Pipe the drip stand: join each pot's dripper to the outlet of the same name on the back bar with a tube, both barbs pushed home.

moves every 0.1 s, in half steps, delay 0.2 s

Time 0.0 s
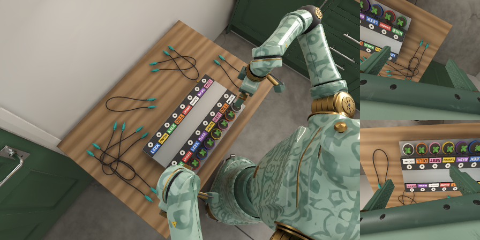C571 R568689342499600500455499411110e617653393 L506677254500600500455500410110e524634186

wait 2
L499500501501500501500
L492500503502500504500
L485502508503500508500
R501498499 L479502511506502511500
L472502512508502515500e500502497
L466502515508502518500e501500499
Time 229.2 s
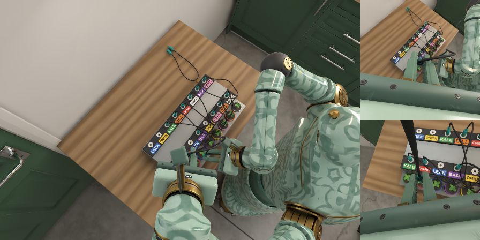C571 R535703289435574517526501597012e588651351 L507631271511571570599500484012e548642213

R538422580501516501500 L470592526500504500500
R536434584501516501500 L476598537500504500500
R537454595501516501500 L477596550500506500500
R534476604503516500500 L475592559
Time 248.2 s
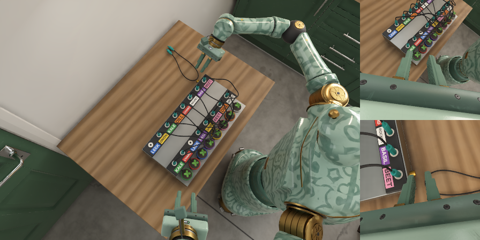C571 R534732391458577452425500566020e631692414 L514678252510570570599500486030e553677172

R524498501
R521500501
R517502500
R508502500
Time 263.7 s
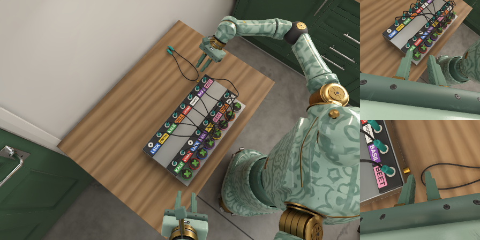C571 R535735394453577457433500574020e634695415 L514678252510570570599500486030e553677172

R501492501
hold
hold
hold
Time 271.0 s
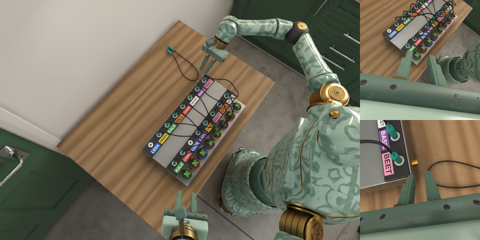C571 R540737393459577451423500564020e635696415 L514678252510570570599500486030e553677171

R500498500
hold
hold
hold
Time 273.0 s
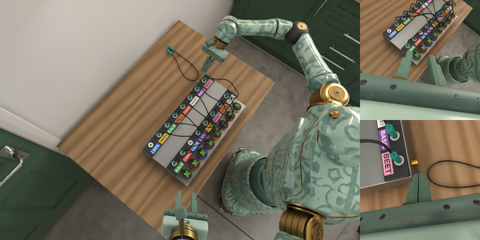C571 R540738393459577451423500564000e635696415 L514678252510570570599500486030e553677171

hold
R503494497
R503488497
R504480496
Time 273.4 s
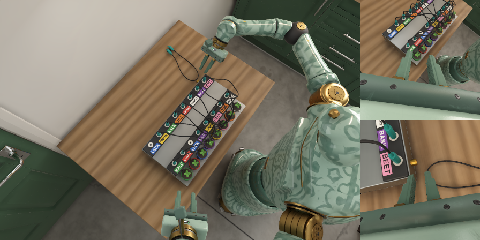C571 R539738393459577451423500564020e635696415 L514678252510570570599500486030e553677171

R504476498
R503484500
R500492500
hold
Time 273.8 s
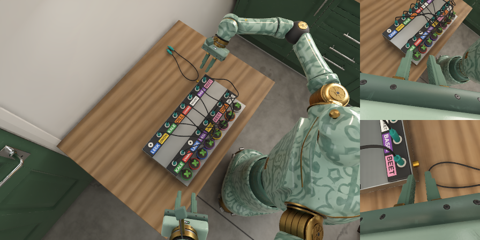C571 R540734393459577451423500564020e635694415 L514678252510570570599500486030e553677171

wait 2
R501500501
R501504501499498501500
R503506500
R501506499
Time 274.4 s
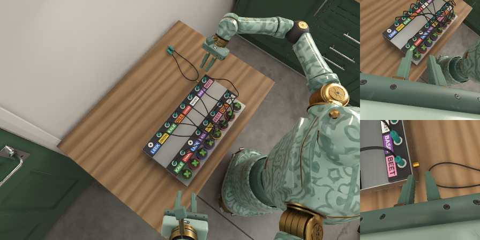C571 R540734393459577451423500564020e635694415 L514678252510570570599500486030e553677171

R501506499
R500510500
R501512501
R503512500
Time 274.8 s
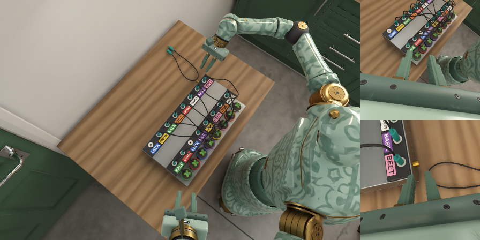C571 R540735393459576450423500563020e635695415 L514678252510570570599500486030e553677171

R501510499
R501510499
R500498500
hold
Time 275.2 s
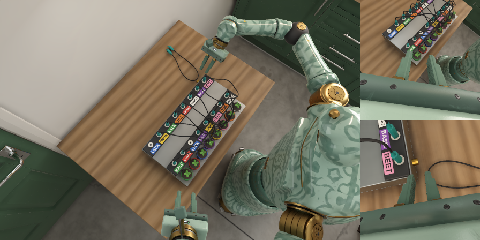C571 R540738393459576450423500563020e635696415 L514678252510570570599500486030e553677171

R500498500
hold
hold
hold
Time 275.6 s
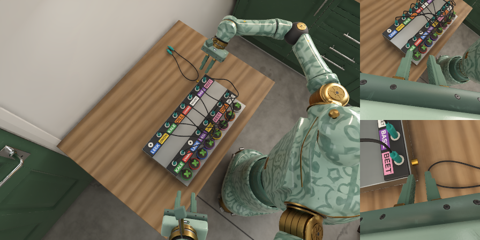C571 R540738393459576450423500563020e635696415 L514678252510570570599500486030e553677171

R500500500
R500500500500498500496
hold
R501500499500500500496
R501500499500500500496
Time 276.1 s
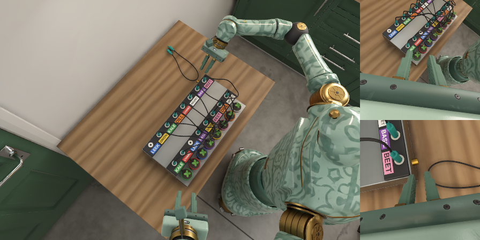C571 R540738393460576450422500563016e635696415 L514678252510570570599500486030e553677171

R501500499500500500496
R500500500500500500497
R500498500500500500497
hold
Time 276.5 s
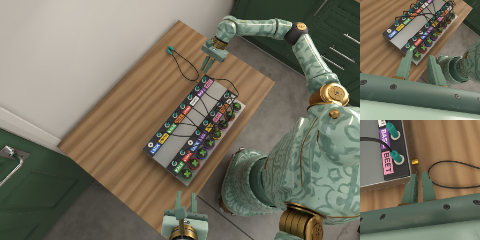C571 R540738393460576450422500563008e635696415 L514678252510570570599500486030e553677171

R501498499500500500497
hold
hold
hold
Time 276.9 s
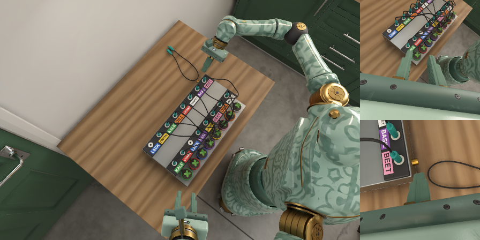C571 R540738393460577450422500563000e635696415 L514678252510570570599500486030e553677171

R501498501500500500520
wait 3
R501500499
hold
hold
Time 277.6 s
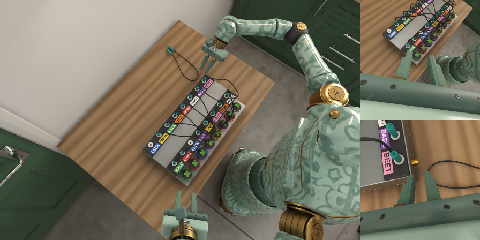C571 R540738393460577450422500563020e635696415 L514678252510570570599500486030e553677171

hold
R497486500
R494472503501502501500
R487450505
R483438506
R482448505500502500500
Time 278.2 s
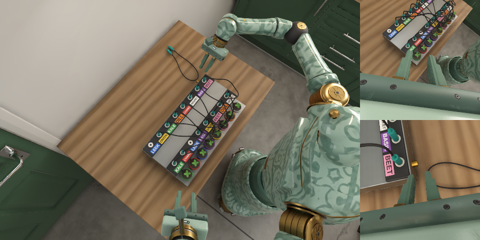C571 R539733393459577450423500563020e634694415 L514678252510570570599500486030e553677171

R484476502
R489512498
R494534495
R497536494
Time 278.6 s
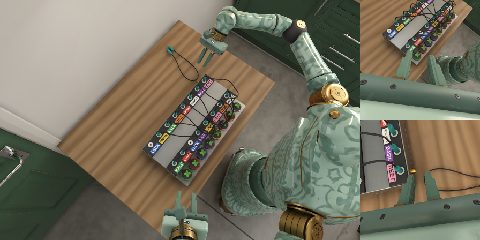C571 R535727394459577451423500564020e630692414 L514678252510570570599500486030e553677171

R498524496
R500512497
hold
hold
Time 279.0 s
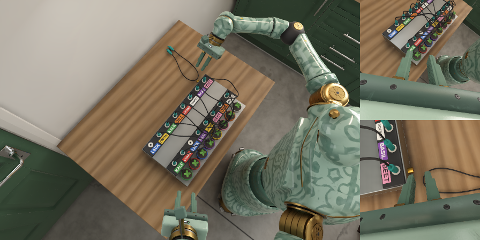C571 R535733393459577451423500564020e630694414 L514678252510570570599500486030e553677171

R501506499500498500500
R500516500
R499530499500496500500
R499540499500496500500
R500546497500496500500
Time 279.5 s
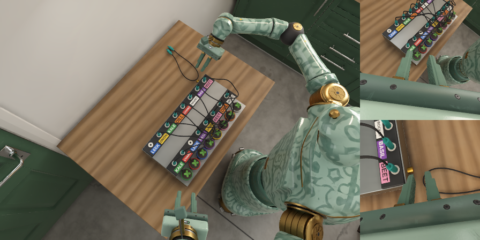C571 R534735393459577450422500563020e629696413 L514678252510570570599500486030e553677171

R501550499
R501548499500498500500
R500544500
R500532500
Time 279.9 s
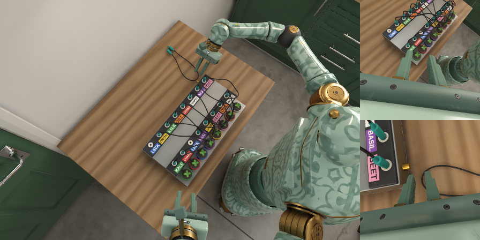C571 R534745393461577449421500561020e628700413 L514678252510570570599500486030e553677171

R501520499
R501508499
hold
hold
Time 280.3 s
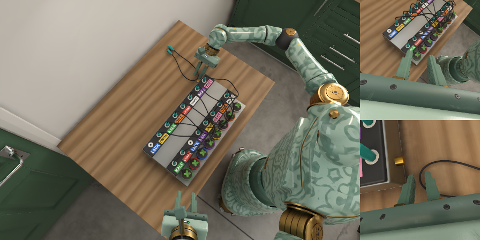C571 R534752393461577449421500561020e628702412 L514678252510570570599500486030e553677171

R501500499500498500500
R501502499500496500500
R501506499500494500500
R501506499499494501500
R501508499499494501500
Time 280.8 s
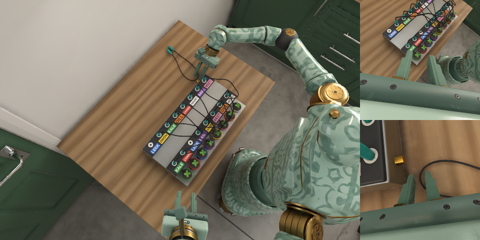C571 R534752392462577448420500559020e627703412 L514678252510570570599500486030e553677171

R501508499
R501510499
R501512499
R501512499
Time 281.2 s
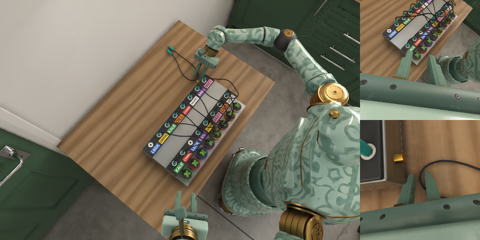C571 R534754392463576447418500557020e626704412 L514678252510570570599500486030e553677171

R500498500
hold
hold
hold
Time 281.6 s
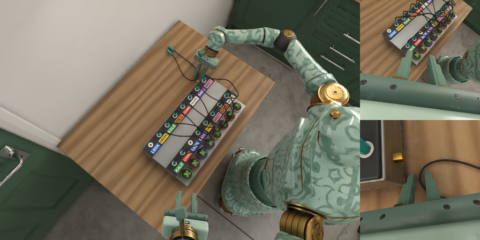C571 R534754392463576447418500557020e626704412 L514678252510570570599500486030e553677171

hold
hold
R501500499
R503502500500500500496
hold
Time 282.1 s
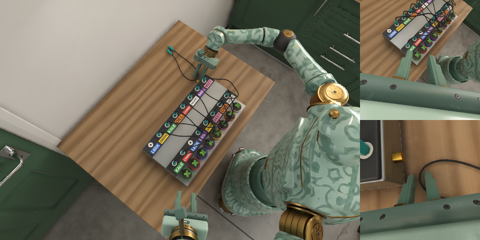C571 R534755392463576447418500557020e626704412 L514678252510570570599500486030e553677171

R503502500501500499496
hold
R501502499500500500497
hold
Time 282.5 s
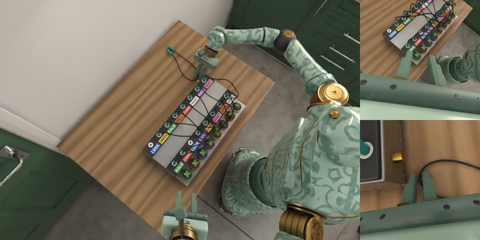C571 R534755392463576447418500557013e626704412 L514678252510570570599500486030e553677171

R503502500499500499497
hold
R503502500501500499497
hold
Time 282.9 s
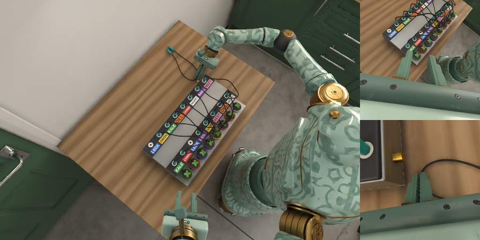C571 R534755392463576447418500557004e626704412 L514678252510570570599500486030e553677171

R501502499
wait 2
R501492499
R501484499
R501476501
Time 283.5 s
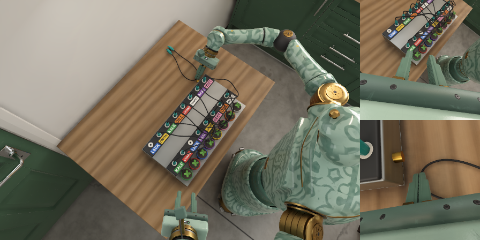C571 R534755392463576447418500557000e626704412 L514678252510570570599500486030e553677171

R501478501
R500486500
hold
R501498499
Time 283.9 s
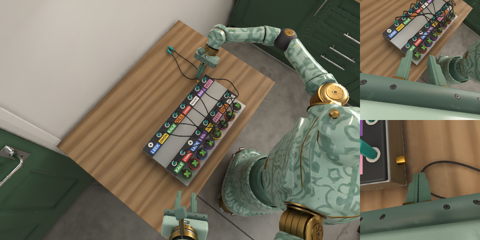C571 R534751392463577447418500557000e627702412 L514678252510570570599500486030e553677171

hold
L503500500
R500494500 L510504504
R499488501500502500500 L517510511
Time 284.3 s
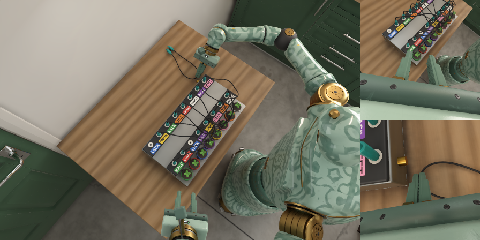C571 R534750392463577447418500557000e627702412 L514678252510570570599500486030e553677171

R496476504500504500500 L529522522
R493462510499506501500 L538530533
R489446514499510501500 L535534539
R484432517499512501500 L525532537
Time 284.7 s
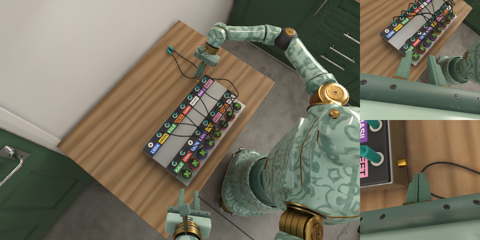C571 R533747393463577448419500558000e627700412 L519682256510571570599500486030e554679170

R478418523499514501500 L514526529
R474406525499516501500 L505516518499498499500
R474396525499516501500 L503506508
R474392525499516501500 L501502501500500500500
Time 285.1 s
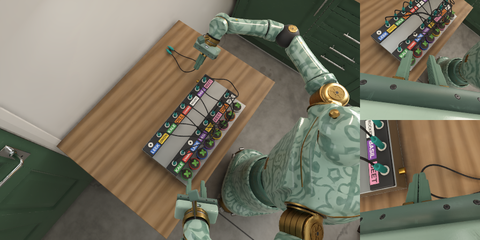C571 R530732397457575450424500565000e625694412 L523688263510571570599500486030e553680170

R474390525500516500500 L501500499
R474390519500514500500
R475388518499510501500
R476388516499510501500
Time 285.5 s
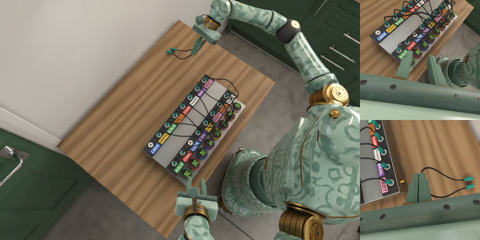C571 R524710402451575455432500573000e619683409 L523689263510571570599500487030e553680171

R478392512499510501500
R480394503500510500500
R486400489501510501500
R491406475500510503500
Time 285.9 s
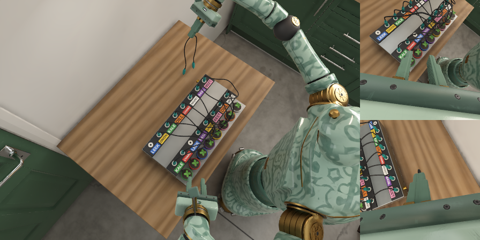C571 R520687405448574457438501578000e609670399 L523689263510571570599500487030e553680171

R496414461500510503500
R501420446500508500500
R506426429500508500500
R509432418500510500500
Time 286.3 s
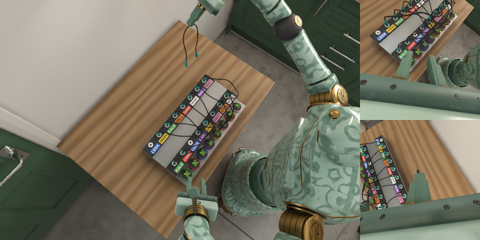C571 R518668399444573461443500582000e607661393 L523689263510571570599500487030e553680171

R513434410500510503500
R516436408500510503500
R516438405499508501500
R516442405499508501500
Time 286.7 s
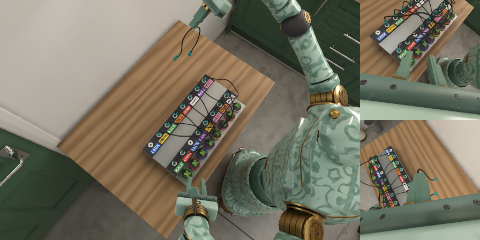C571 R520654382441573465449500586000e611655393 L523689263510571570599500486030e553680171

R517446403499508501500
R520450403499510501500
R521458399500510500500e506462467
R524464396500510500500
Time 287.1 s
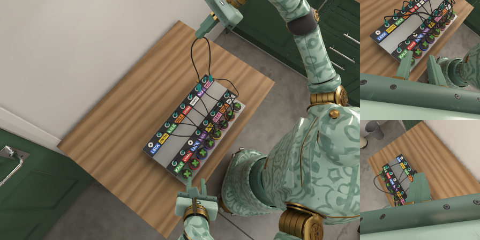C571 R523642362439572469454500589000e612648387 L523689263510571570599500486030e553680171

R525468395499508501500
R528472394500508503500
R528476394499510501500
R529476393499510501500
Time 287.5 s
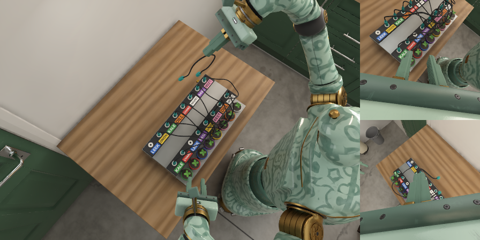C571 R527635340436572473461500592000e613641380 L523689263510571570599500487030e553680171

R527476393499508501500
R525478395500508500500
R521486396500508500500
R515496396500510503500
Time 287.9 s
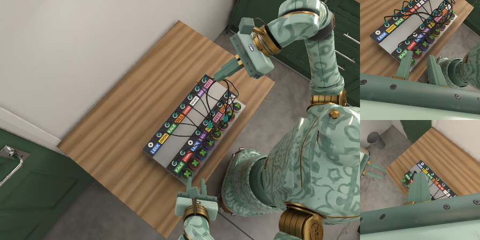C571 R532631318434571477467500594000e612634368 L523689263510571570599500487030e553680171

R507506399500510503500
R500514404499508501500
R493520414499506501500
R489526427499506501500
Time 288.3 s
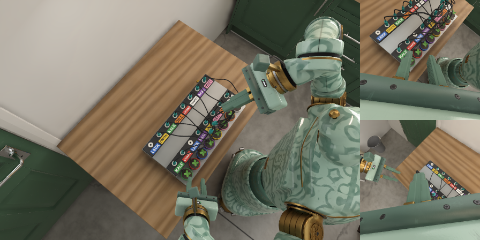C571 R535631296432571482474500596000e609630353 L523689263510571570599500487030e553680171

R488526442499506501500
R490522455
R492516471500502500500
R495510482500502500500
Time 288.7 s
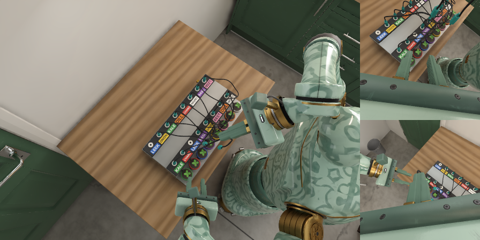C571 R532636282431571484478500598000e606631344 L523689263510571570599500487030e553680171

R498504490
hold
R501498501
hold
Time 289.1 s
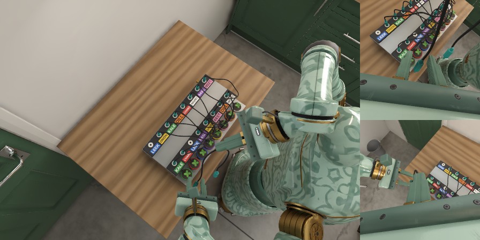C571 R531638278431571485479500598000e605631341 L523689263510571570599500487030e553680171

hold
hold
hold
hold
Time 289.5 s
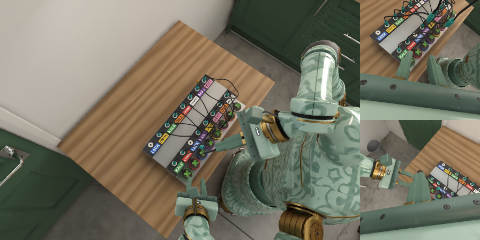C571 R531638278431571485479500598000e605631341 L523689263510571570599500487030e553680171

hold
hold
hold
hold
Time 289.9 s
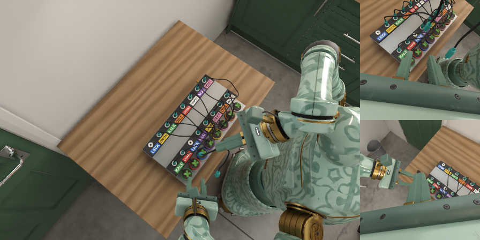C571 R531638278431571485479500598000e605631341 L523689263510571570599500487030e553680171

hold
hold
hold
hold
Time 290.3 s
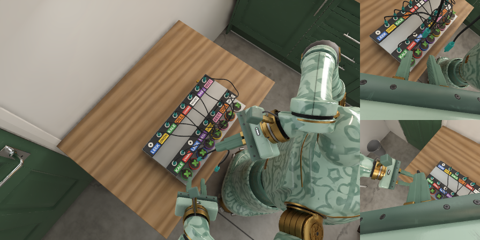C571 R531638278431571485479500598000e605631341 L523689263510571570599500487030e553680171

hold
hold
hold
hold
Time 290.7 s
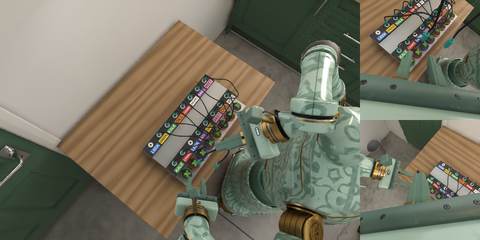C571 R531638278431571485479500598000e605631341 L523689263510571570599500487030e553680171

hold
hold
hold
hold
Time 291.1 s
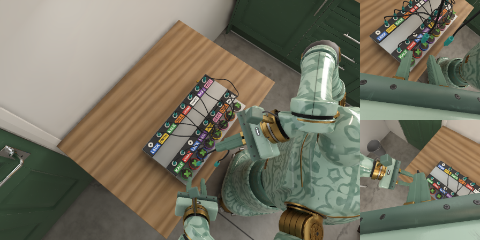C571 R531638278431571485479500598000e605631341 L523689263510571570599500487030e553680171

hold
hold
hold
hold
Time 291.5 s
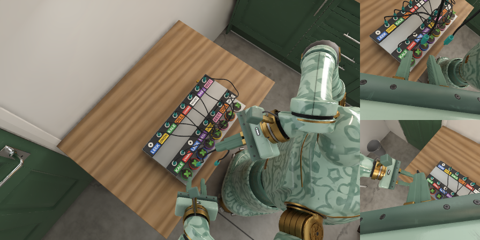C571 R531638278431571485479500598000e605631341 L523689263510571570599500487030e553680171

L505506510497500500500
L509516522494500500500
L512526539492500503500
L516528550492500503500
